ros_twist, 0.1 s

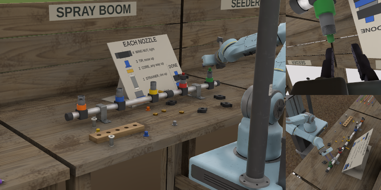R 591 -346 971, 83 -29 -48, 32 95 0, 32. Base. Camera -745 1193 1375, 74 -62 -27, -64 -77 1

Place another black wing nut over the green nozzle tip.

twist: {linear: {x: -0.069, y: 0.197, z: 0.020}, angular: {x: 0.01, y: 0.03, z: 0.05}}
gripper: {position: 0.062}
cmd_vel: {linear: {x: 0.000, y: 0.000}, angular: {z: 0.00}}
